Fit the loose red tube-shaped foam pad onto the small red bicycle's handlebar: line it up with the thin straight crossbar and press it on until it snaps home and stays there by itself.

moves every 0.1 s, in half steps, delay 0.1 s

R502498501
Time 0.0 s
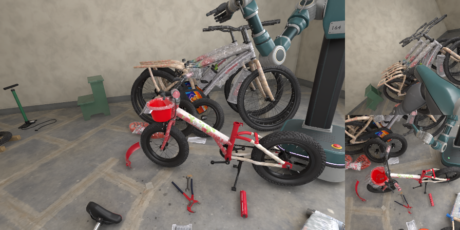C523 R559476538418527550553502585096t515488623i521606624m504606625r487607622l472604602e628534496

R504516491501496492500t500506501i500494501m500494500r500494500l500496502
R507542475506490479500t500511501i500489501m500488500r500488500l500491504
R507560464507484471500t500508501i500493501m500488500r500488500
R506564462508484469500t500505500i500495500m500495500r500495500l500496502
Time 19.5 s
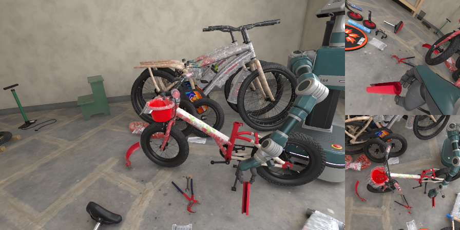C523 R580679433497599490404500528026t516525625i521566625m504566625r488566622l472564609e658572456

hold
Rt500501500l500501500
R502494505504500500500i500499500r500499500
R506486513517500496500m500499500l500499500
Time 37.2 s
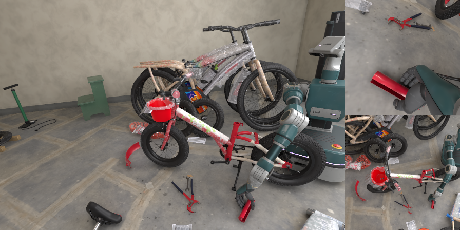C523 R582721430517593468427534559042t515518624i521576625m504575625r488576622l472578609e646610459

Ri500496500m500497500r500495500
Rt500501499i500501500m500502500r500497500
Rt501504498i500500499m500501499
Rt501505498
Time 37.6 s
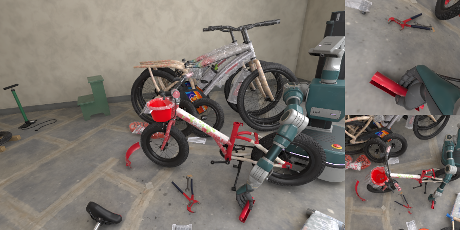C523 R582721430517593468427534559027t515526625i521567625m504568625r488567622l472568609e646611459

Rt501509498i500494499m500496499r500498499l500496500
R500496500t501509498m500496500
R500492500
R500488500t500509498i500495499
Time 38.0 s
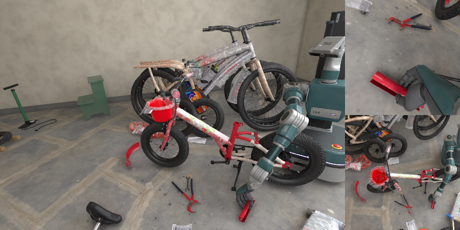C523 R582721430517593468427534559023t516528623i521566625m504567625r488566622l472564610e646611459

R497490507506496511500m500497499
R495496518514490520500e531508486
R497498520515488523500t500509498i500495499l500499500e534512485
R493498519514488525500m500497499e535514488
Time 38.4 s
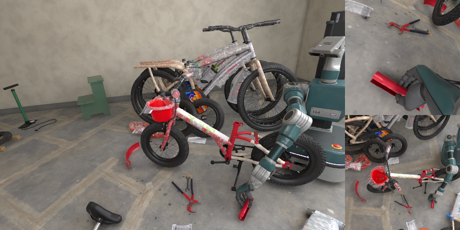C523 R581720433510596475422523558022t515529623i521565625m504566625r488566621l472564609e651610456

R493498519516488525500m500496499e541522488
R492498521516488525500e540528490
R494498521516490525500t500509498i499494498e528520494
R495498519516490525500e516512498
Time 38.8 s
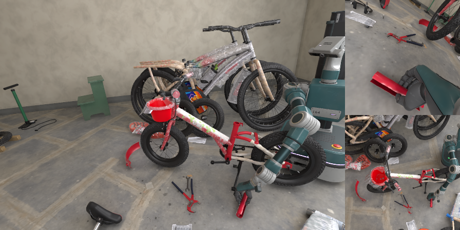C523 R579720437496599485415504552021t515529623i521565625m504566625r488566621l472563609e658613454

R495500519516488525500e506510500
R494500517515488523500e501510503
R495504509508494514500e496508505
R499506504502498505500e492508503
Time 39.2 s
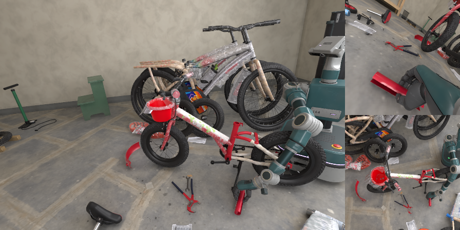C523 R577720441478597496412482544020t515530624i520564625m504565625r488565621l472563609e659616454

R500506500e492506503
Re492502503
hold
hold
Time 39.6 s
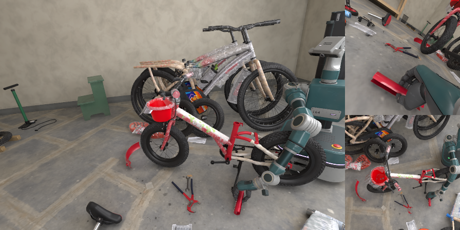C523 R577721441477597496412481543019t515530623i520564625m504565625r488565621l472563609e659616455

hold
Rt500504499i500497499m500498499
Rt500499500i500499500m500499500
Ri500501500m500501500r500501500l500501500
Rt500498500i500502500m500502500r500502500l500502500
Rt500497500i500503500m500503500r500503500l500503500
Rt500496500i500503500m500503500r500504500l500504500
Rt500488501i500510500m500509500r500509500l500511500
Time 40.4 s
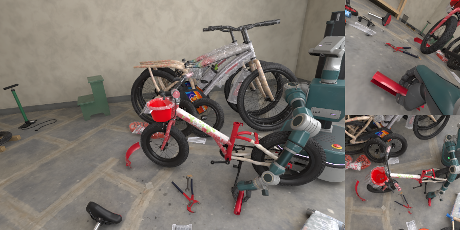C523 R577721441477597496412481543023t515529623i520566625m504568625r488567621l472565609e658616455

Rt500481501i500514500m500513500r500514500l500514500
R500500500t500474500i500517500m500516500r500515501l499520499
R500498500499500502500t500481500i500516500m500516500r500517500l500519498
Rt500491500
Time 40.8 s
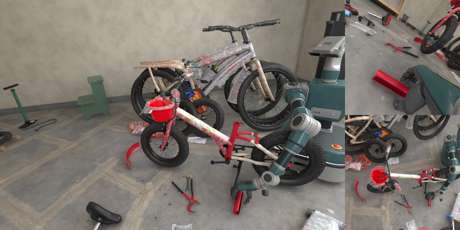C523 R577722441477597496412481543064t515505624i520584625m504584625r488584622l471586609e659616455

Rt500499500
hold
hold
hold
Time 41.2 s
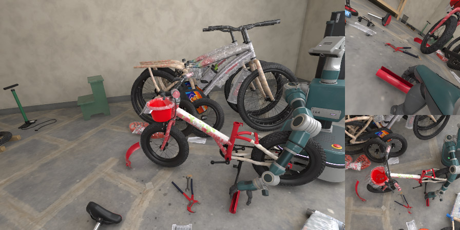C523 R577721442477597496412480543076t515501624i520592625m504592625r488593621l472594607e659616455

hold
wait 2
R500494500
R502488501e494484500
R502482501498500493500e485472499
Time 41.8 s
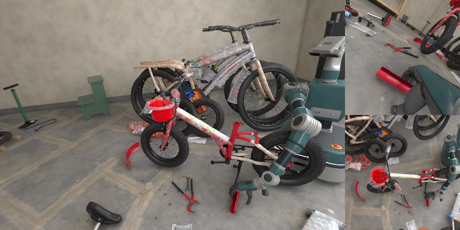C523 R577721441477597496412480543075t515501624i520592625m504592625r488593621l472594608e659616455

R497478501497500480500e476462501
R495476502496502471500e468460505
R493474502497502469500e467460509
R500478496496500471500e474472507
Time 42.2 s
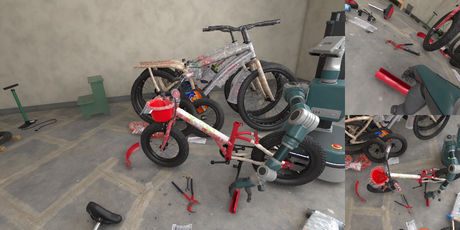C523 R577716442492599494411495545075t515501624i520592625m504592625r488593621l472594608e655608455

R508482484495498474500e481480506
R515484478495498474500e487482506
R519486479497498475500e487486506
R515488484496498481500e490494503
